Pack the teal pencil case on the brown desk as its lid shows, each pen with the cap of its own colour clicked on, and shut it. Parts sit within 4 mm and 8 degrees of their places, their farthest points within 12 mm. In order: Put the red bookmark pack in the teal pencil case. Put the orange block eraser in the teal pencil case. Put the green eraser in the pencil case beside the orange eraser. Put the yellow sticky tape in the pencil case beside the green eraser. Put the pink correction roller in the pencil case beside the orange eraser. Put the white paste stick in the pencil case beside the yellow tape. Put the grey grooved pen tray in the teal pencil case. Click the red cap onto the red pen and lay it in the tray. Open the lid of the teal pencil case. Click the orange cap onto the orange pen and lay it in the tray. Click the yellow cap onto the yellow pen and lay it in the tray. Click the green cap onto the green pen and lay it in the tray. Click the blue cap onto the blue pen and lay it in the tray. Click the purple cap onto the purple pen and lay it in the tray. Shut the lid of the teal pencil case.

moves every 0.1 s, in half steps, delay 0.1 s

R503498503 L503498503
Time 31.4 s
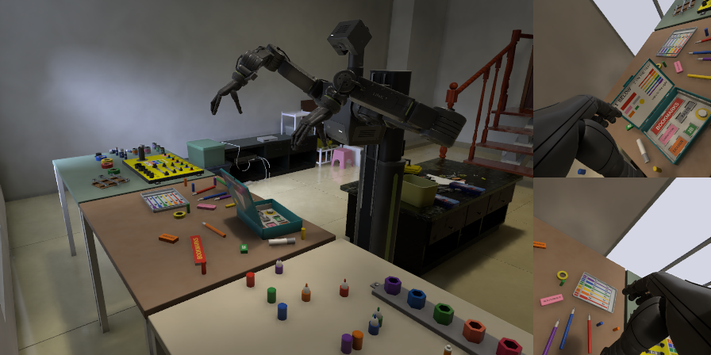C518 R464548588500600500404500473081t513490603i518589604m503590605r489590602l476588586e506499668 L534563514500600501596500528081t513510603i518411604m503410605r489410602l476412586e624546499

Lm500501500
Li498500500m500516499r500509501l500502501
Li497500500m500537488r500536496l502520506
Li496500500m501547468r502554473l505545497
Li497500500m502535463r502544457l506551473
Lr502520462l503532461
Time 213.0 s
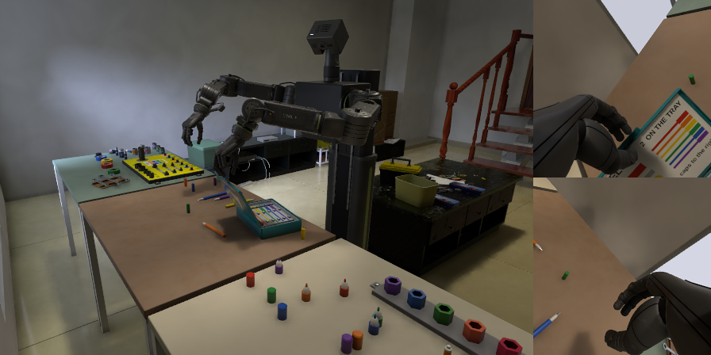C518 R431578589500600500432500427026t512520604i520558605m506559605r492534555l482533550e456530682 L473583511508600503594491533017t513475604i520445605m505446605r491466555l482467549e566548512

hold
L503480500t500504500i500497500m500496500
L503464500t500510500i500491500m500491500e497474500
L501462502t500511500i500490500m500490500e497468500
L501476502e497470500
L501514502
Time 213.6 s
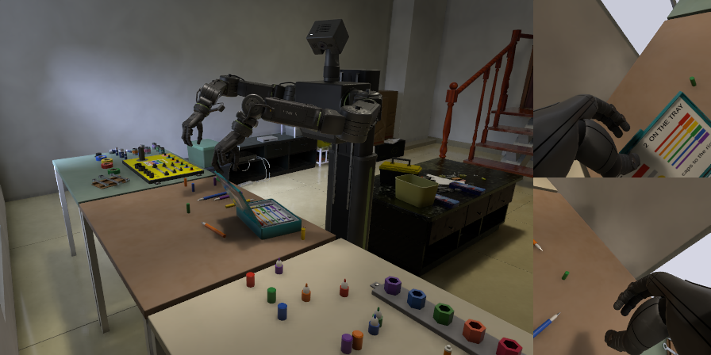C518 R431578589500600500432500427026t512520604i520558605m506559605r492534555l482533550e456530682 L473579511508600503594492533037t512486604i520436605m505436605r491466555l482467549e566544512

L503548500
L500572500500502500500i500499500
L503574500
L518542508500502503500
L541504520498500507500
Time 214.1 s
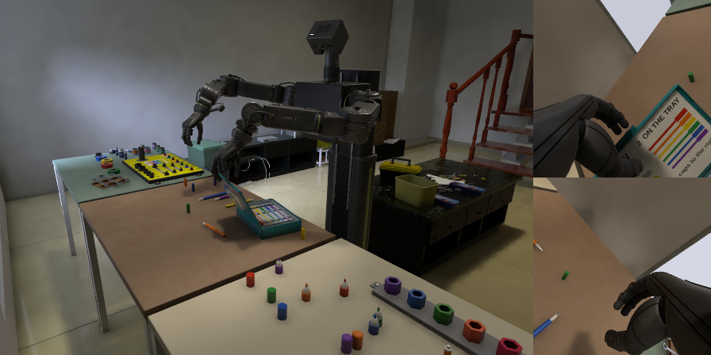C518 R431578589500600500432500427026t512520604i520558605m506559605r492534555l482533550e456530682 L473589511508600503594491532040t512487604i520434605m505435605r491466555l482467549e567548512

L563478530498500510500
L578468538495502512500
L583472542496506514500
L584480546495510515500
L584492546496514520500
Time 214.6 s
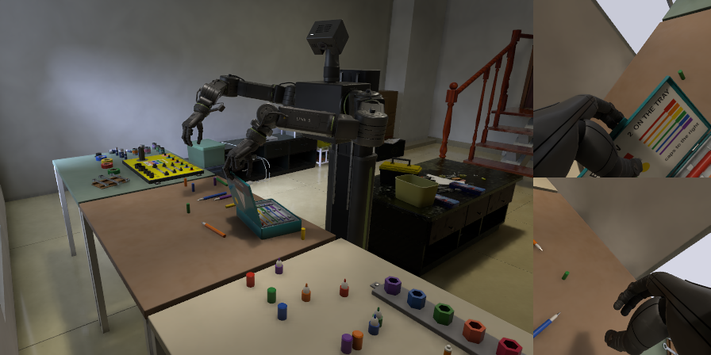C518 R431578589500600500432500427026t512520604i520558605m506559605r492534555l482533550e456530682 L484586516501600500595499531040t512487604i520434605m505435605r491466555l482467549e582549508

L582502546494516524500
L576512540493514532500
L571520536491514539500
L567528535491514542500
L564532535491514545500
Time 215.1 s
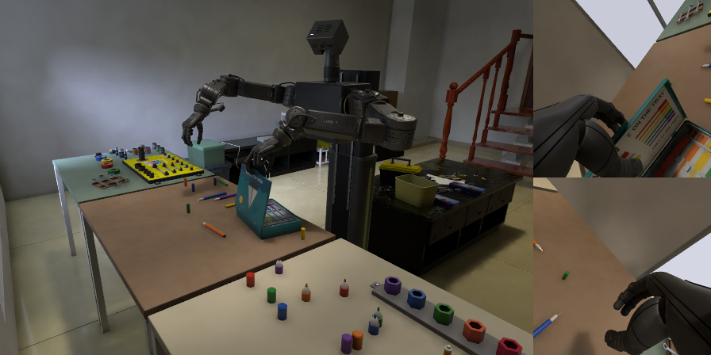C518 R431578589500600500432500427026t512520604i520558605m506559605r492534555l482533550e456530682 L498587524481598495595520522040t512487604i520434605m505435605r491466555l482467549e604552508

L561536532492512546500
L559542531494512545500
L556550528495512544500
L550558528494512539500
L546570526495510528500
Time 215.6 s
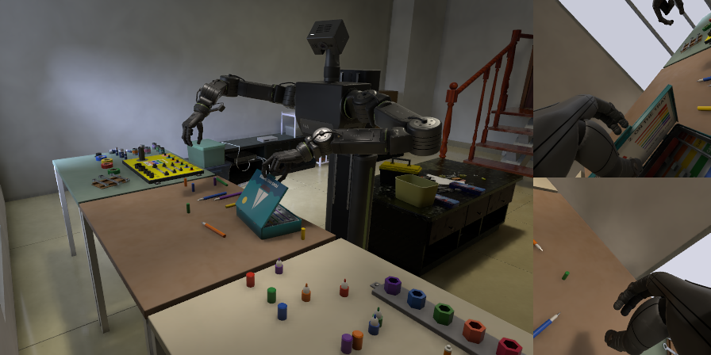C518 R431578589500600500432500427026t512520604i520558605m506559605r492534555l482533550e456530682 L509595529452587493586549514040t512487604i520434605m505435605r491466555l482467549e622556513

L539578524
L531582518
L522578513500500503500
L515568508
L510556505
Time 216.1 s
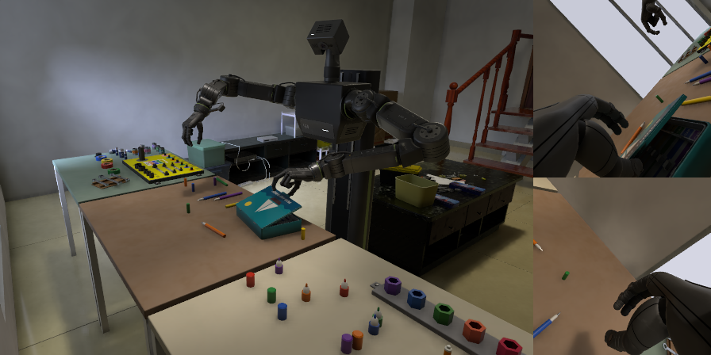C518 R431578589500600500432500427026t512520604i520558605m506559605r492534555l482533550e456530681 L515610533443582493581557510040t513487604i520434605m505435605r491466555l482467549e626563517

L505546503
L503538503
L501528502
hold
hold
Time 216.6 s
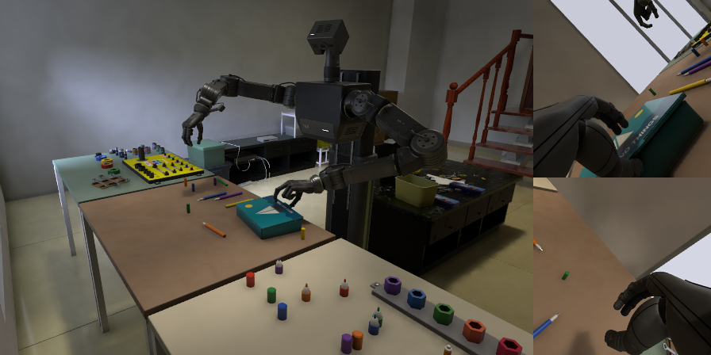C518 R431578589500600500432500427026t512520604i520558605m506559605r492534555l482533550e456530681 L516618533443582493581557510040t513487604i520434605m505435605r491466555l482467549e626567518

hold
hold
L518496508t500497500i500503500m500503500
L534492518t500495500i500505500m500505500
L557480530
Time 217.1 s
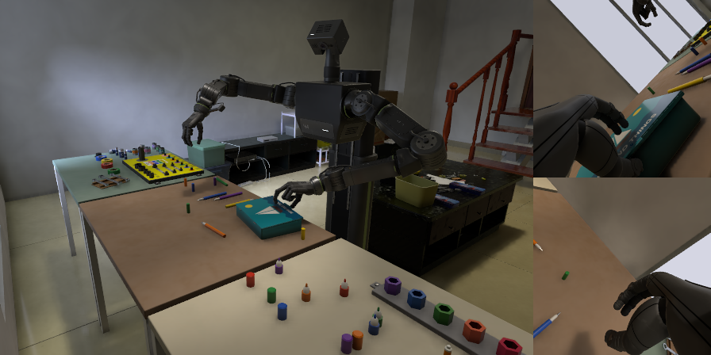C518 R431578589500600500432500427026t512520604i520558605m506559605r492534555l482533550e456530681 L517619534443582493581557510038t513486604i520435605m505436605r491466555l482467549e627566518

L565466536t500496500i500505500m500505500
L532444522t500496500i500504500m500504500
L483430502i500504500
L420434474502490490500t500496500m500502500e445512476
L377450455504478480500t501492499i500504500m500504499e393540465
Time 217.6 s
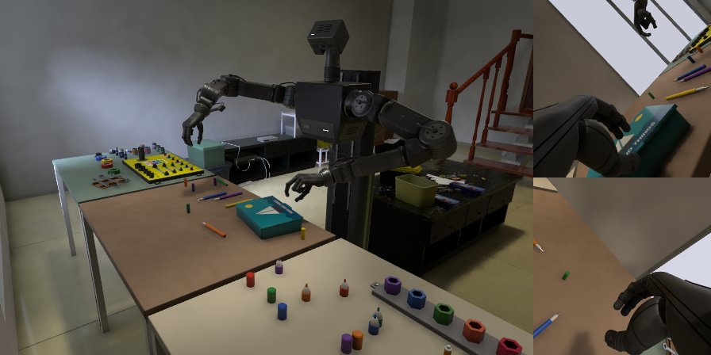C518 R431577589500600500432500427026t512520604i520558605m506559605r492534555l482533550e456530681 L522610537443582492581557511025t513480604i520442605m505443605r491466555l482467549e630560518

L351472446507468468500t500499500i500501500m500501500
L338494444510462460500t500494499i500503499m500503499
L335510444513460457500t499502500i500499500m500498500
L335522444515458456500t500502501m500498501
L338534444517458459500m500498501e289520518
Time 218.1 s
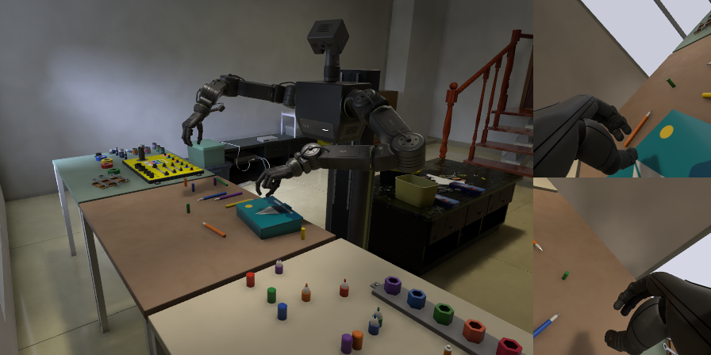C518 R431578589500600500432500427026t512520604i520558605m506559605r492534555l482533550e456530681 L494608525465593488587538533018t513475604i520445605m505445604r491466555l482467549e597570512

L340540443519456460500
L350540445521456463500
L365534450521458466500
L395524461518466472500
L424514473514472480500
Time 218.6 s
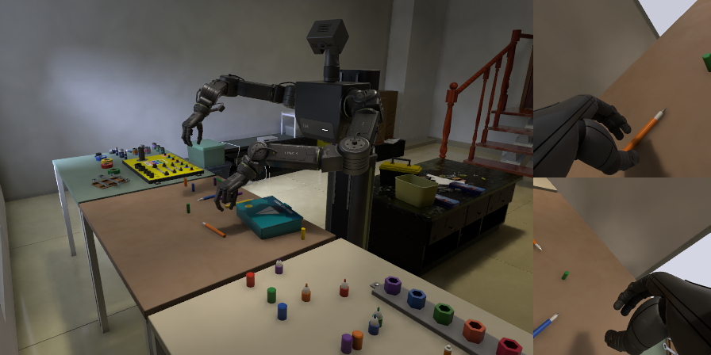C518 R431578589500600500432500427026t512520604i520558605m506559605r492534555l482533550e456530682 L465615514493600495580509560022t513478605i520444605m505443605r491466555l482467549e560570521

L457506484508482488500
hold
L495500497
hold
hold
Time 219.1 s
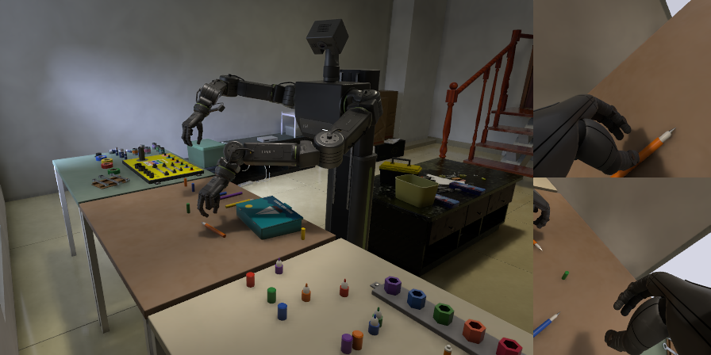C518 R431578589500600500432500427026t512520604i520558605m506559605r492534555l482533550e456530682 L457617511500600500574500567022t513478605i520444605m505443605r491466555l482467549e551569526

hold
L503514500
L503530500
L503550500
L503560500
L503558500
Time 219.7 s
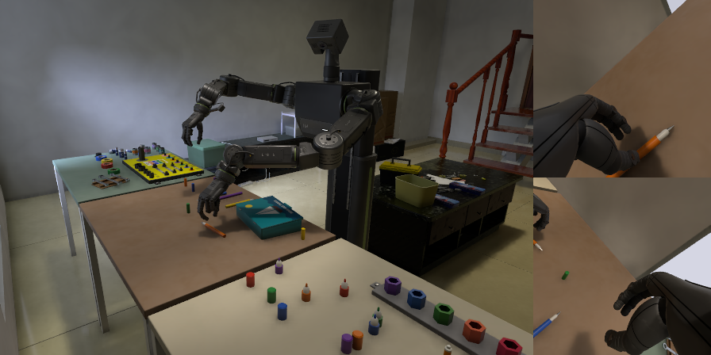C518 R431578589500600500432500427026t512520604i520558605m506559605r492534555l482533550e456530682 L457622511500600500574500567022t513478605i520444605m505443605r491466555l482467549e551571528

L503548500
L503528500
hold
hold
hold
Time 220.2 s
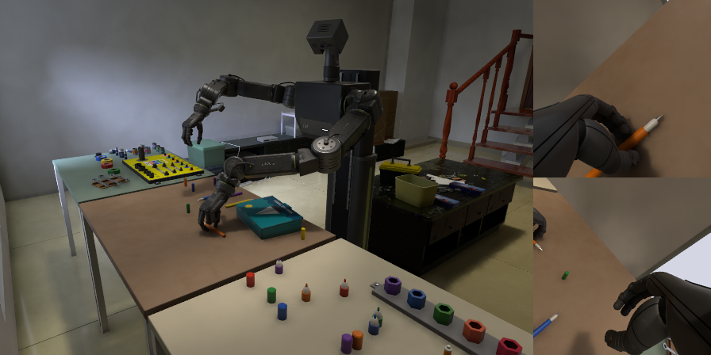C518 R431578589500600500432500427026t512520604i520558605m506559605r492534555l482533550e456530682 L457629511500600500574500567022t513478605i520444605m505443605r491466555l482467549e550574529

Rt500497500i500504500m500503500 Lt500496500i500502500m500503500
Rt500493500i500507500m500507500 Lt500493500i500504500m500505500
Li500504500m500505500
Ri500504500 Lt500493499i500504500m500505500
Lt500493499i500504500m500505500
L501500502i500504500m500505500
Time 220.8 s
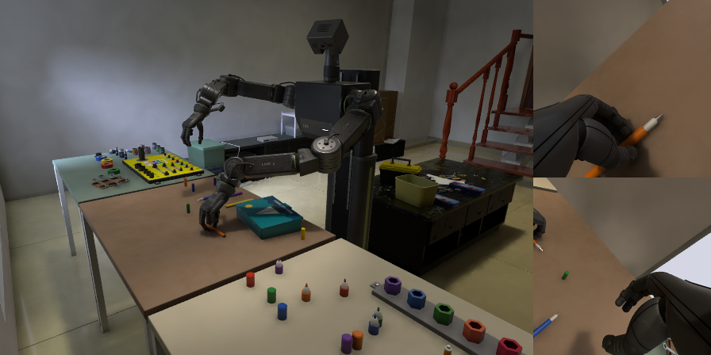C518 R431578589500600500432500427039t512513604i520565605m506566605r492534555l482533550e456530682 L457629511500600500574500567010t513472605i520448605m505449606r491466555l482467549e550574529

Lt500499499i500502500m500501499
Lt500493498i499502499m500504498
Lt501487496i499504498m500506497r500500497l501500498
Lt502483494i499506497m500507496
R504500499 L503496500
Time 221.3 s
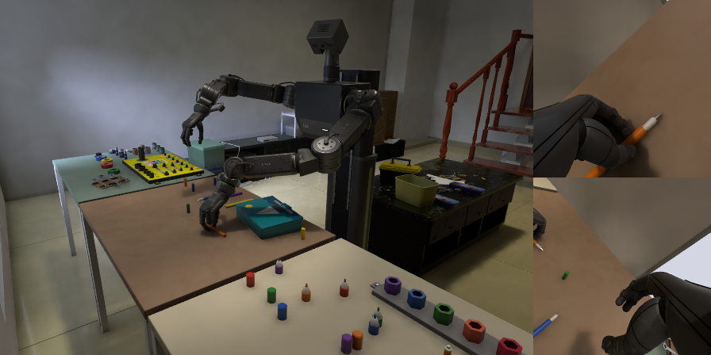C518 R431578589500600500432500427040t512513604i520565605m506566605r492534555l482533550e456530682 L457629511500600500574500567007t513470605i520450605m506451605r491466553l482467548e550574529

R518506493497498503500 L503482500i499507498m499508497r500500498l500500498
R537514481492496507500 L503462500501498502500r500500498e502480487
R566528467486494512500 L504444499509494508500t501486495r500500498l500500498
R594540453480492517500 L507434496518488518500
R619554439474488522500 L519430494533480535500r500500498l501499498
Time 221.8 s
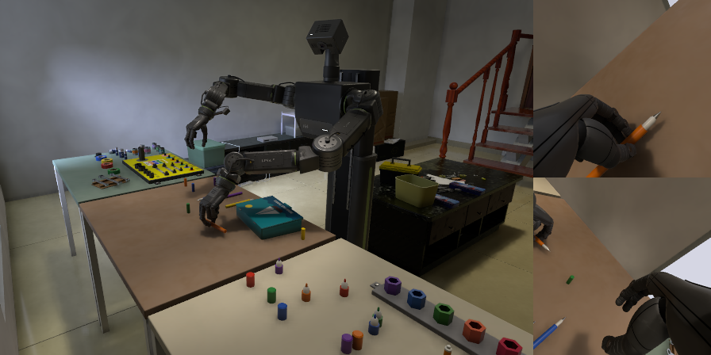C518 R438581585495600495434493425040t512513604i520565605m506566605r492534555l482533550e456532681 L457622511497600503572500569007t513470604i520450605m505451606r491466551l482467545e552571526

R637562429470486526500 L530432492545474549500
R648568423467486526500e487566424 L547434491552468561500
R651568420464486526500 L562436489555466566500r500499498l500499499
R651570420463484524500 L576436490551466572500
R649568422463484524500e514604388 L584438491548464575500
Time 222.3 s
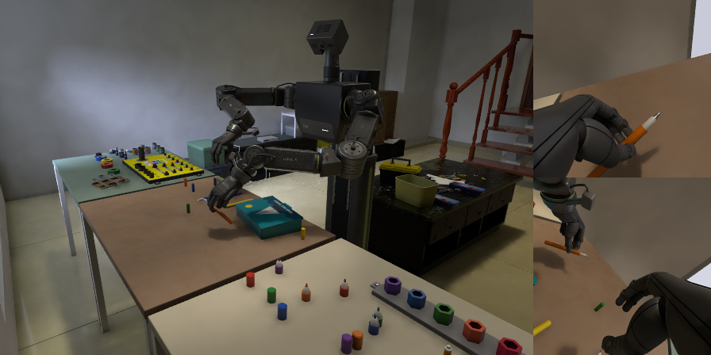C518 R465595570479594474444466424040t512513604i520566605m506566605r492534555l482533550e454545666 L464610511457586529556500583007t513470604i520450605m505451606r492466548l482465543e573577518

R641564428464484523500e525602388 L591440493545464577500
R627556436467488520500e535594393 L595442494542464580500
R602544449473490515500e535578417 L597444499538466584500
R575532464481492511500e528556441 L594444501533466585500
R544520481 L586446502527468580500
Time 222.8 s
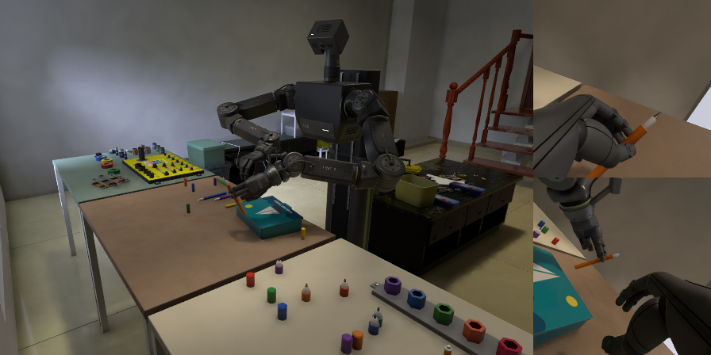C518 R488605557471584454456445429040t512513604i520566605m506566605r492534555l482533550e460562647 L480597509414541531534500594007t513470604i520450605m505451606r492465548l482465543e600589523

R522510492 L577452500521470574500
L561464497516474558500
R501500502497500500500 L546476495511480543500
L529488496505486527500
hold
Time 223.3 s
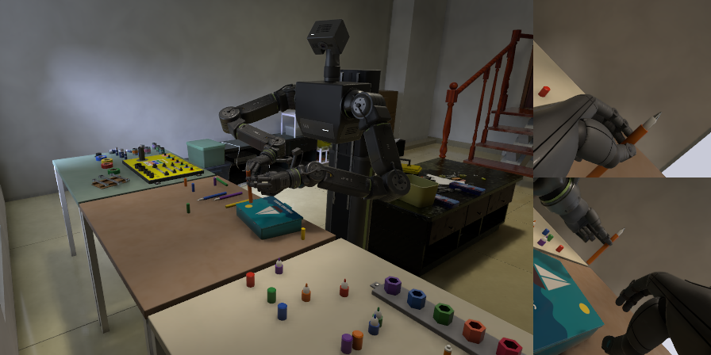C518 R490606555470582451458443430040t512513604i520566605m506566605r492534555l482533550e461565645 L491588509402503519519500598007t513470604i520450605m505451606r492465548l482465543e609606543

hold
hold
hold
hold
hold
L500498503
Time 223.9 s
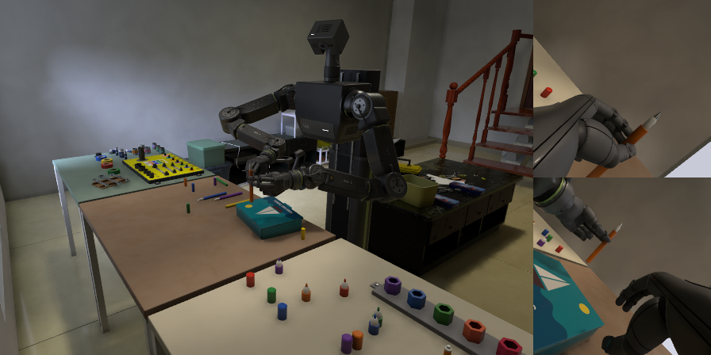C518 R490606555470582451457443430040t512513604i520566605m506566605r492534555l482533550e461565645 L492588508402501517517500598007t513470604i520450605m505451606r492465548l482465543e608607545

L500498506
hold
hold
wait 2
B499503499
B497511495
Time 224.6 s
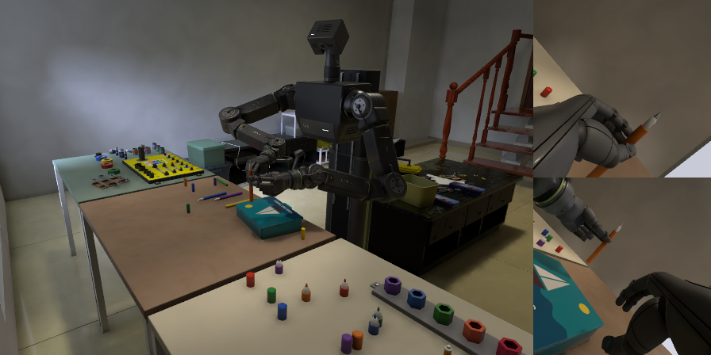C518 R490606555470582451457443430040t512513604i520566605m506566605r492534555l482533550e461565645 L492588509402501518518500598007t513470604i520450605m505451606r492465548l482465543e608608545

B494524488
B490537482
B487549477
B485557474
B485562471
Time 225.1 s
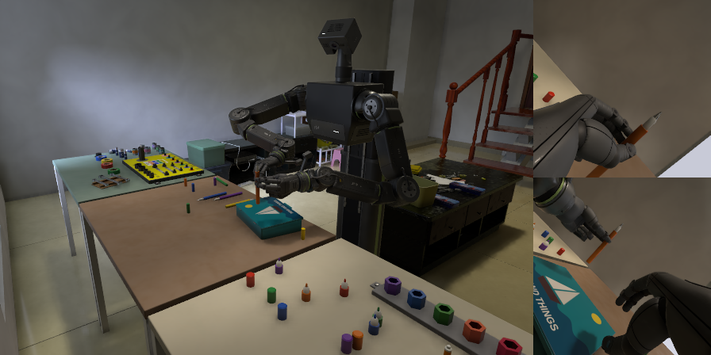C518 R501606548467582453453443433040t512513604i520566605m506566605r492534555l482533550e478565640 L500588502403501524524500597007t513470604i520450605m505451606r492465548l482465543e618608531

B484564470
B484563470
B485560472
B487553475
B489545479
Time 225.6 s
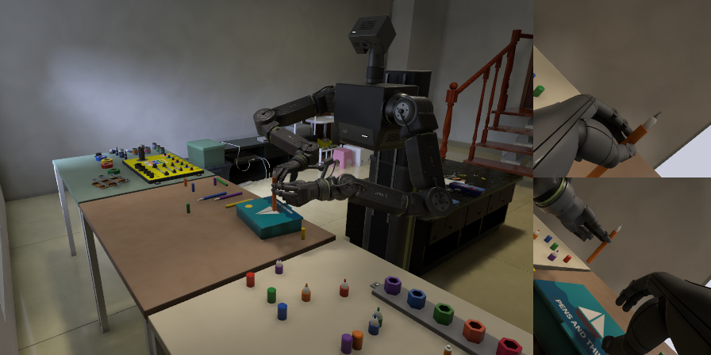C518 R518606535462582457446443438040t512513604i520566605m506566605r492534555l482533550e504565629 L511588489406500534534500594007t513470604i520450605m505451606r492465548l482465543e632608506

B491534484
B494521490
hold
hold
hold
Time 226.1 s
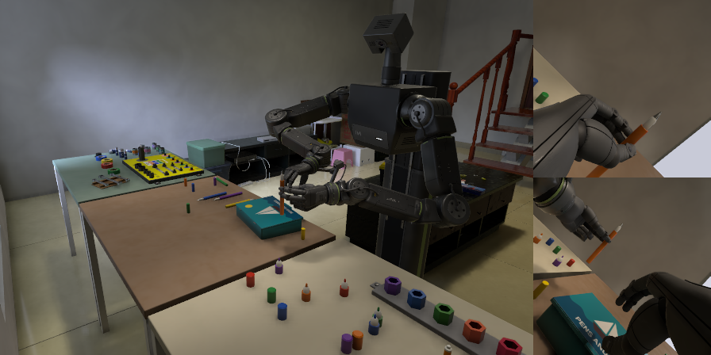C518 R522606531461582458444443440040t512513604i520566605m506566605r492534555l482533550e512565625 L514588485407501537537500593007t513470604i520450605m505451606r492465548l482465543e635608498

hold
hold
hold
hold
hold
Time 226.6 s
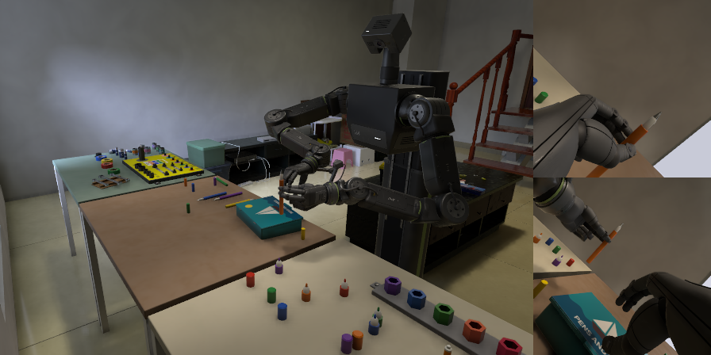C518 R522606531461582458444443440040t512513604i520566605m506566605r492534555l482533550e512565625 L514588485407500537537500593007t513470604i520450605m505451606r492465548l482465543e635608498

R513504512
R528510523e509530516
R543518537e525574542
R542526540e542604558
R506536516e547602555
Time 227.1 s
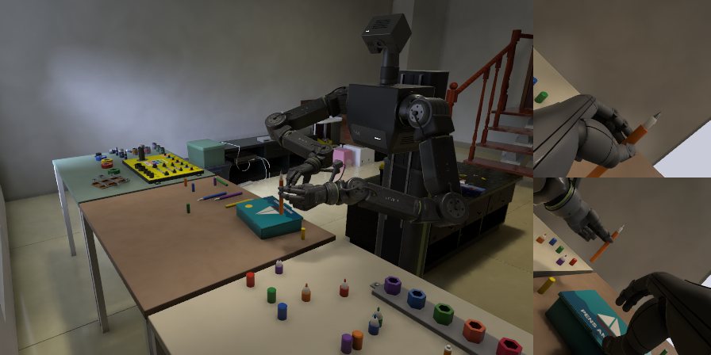C518 R527609535461582458444443440040t512513604i520566605m506566605r492534555l482533550e514573630 L514588485407501537537500593007t513470604i520450605m505451606r492465548l482465543e635608498

R466546485e536570530
R457558474
R468566478
R477556486
R475536487
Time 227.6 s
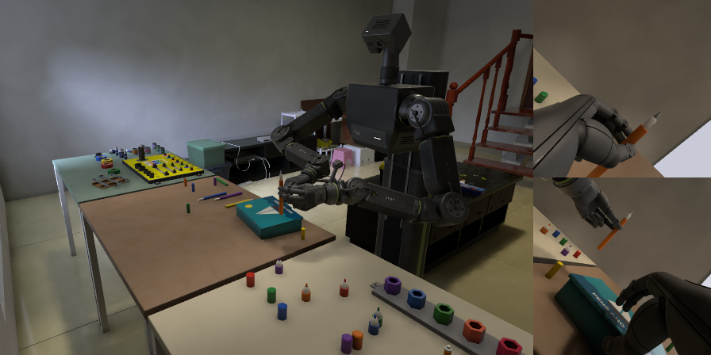C518 R522620532461582458444443440040t512513604i520566605m506566605r492534555l482533550e520584633 L514588485407501537537500593007t513470604i520450605m505451606r492465548l482465543e635608498

R475506490
R479484491
R489466496e486478496
R496452498
R497436500 Lt500486495m500509496r500499499
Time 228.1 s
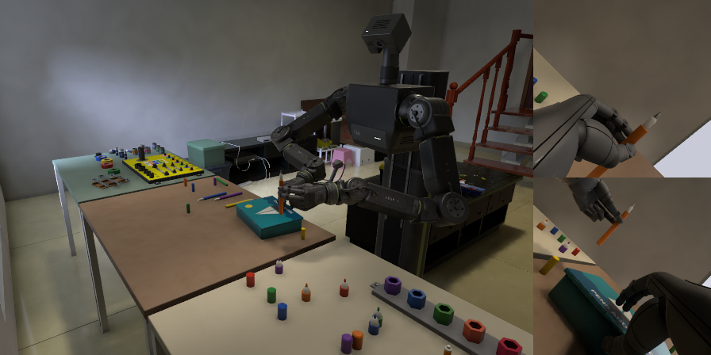C518 R518617530461582458444443440040t512513604i520566605m506566605r492534555l482533550e519582632 L514588485407501537537500593007t513470604i520450605m505451606r492465548l482465543e635608498

R494422500
R488414495e476456494
R479410491502500499500e474448491
R470414484509500492500e470436484
R460416479515500487500e468420475
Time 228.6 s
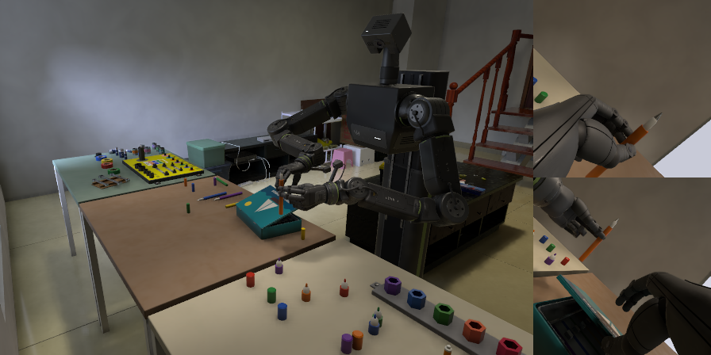C518 R515602529462583459444444439041t513512604i520566605m506566605r492534555l482533550e515574631 L514588485407501537537500593007t513470604i520450605m506451606r492465547l482465543e635608498

R452422472521502479500e468408466
R444426469526504475500
R437432467527508474500t500501501
R432440467528512471500
R426444463526514472500
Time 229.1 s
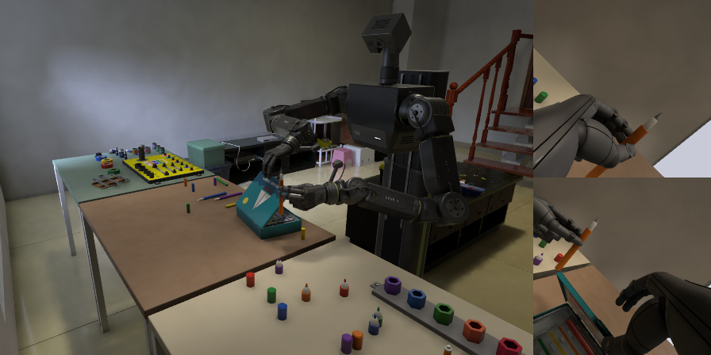C518 R504589523474593475434464434041t512512605i520566605m506566605r492534555l482533550e510557623 L514588485407501537537500593007t513470604i520450605m506451606r492465547l482465543e635607498

R427452465523514475500t500502500
R455484478516508481500
R482516492e503496482
R481528493505504493500t500500499e504504483
R459518483505506493500e506498471
